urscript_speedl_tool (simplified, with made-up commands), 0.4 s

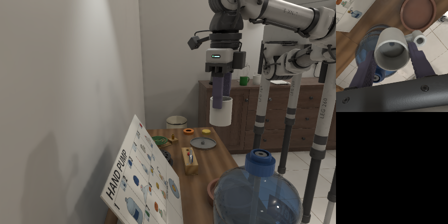R 126 138 509, 0 100 1, 50 -1 86, 51. Base. Camera 504, -1 31 95, 100 2 0

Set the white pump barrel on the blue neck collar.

speedl(in_tool([-0.185, -0.138, 0.006, -0.01, 0.00, -0.71]), a=5)
rq_move(156)
set_base([0.000, 0.000, 0.000])
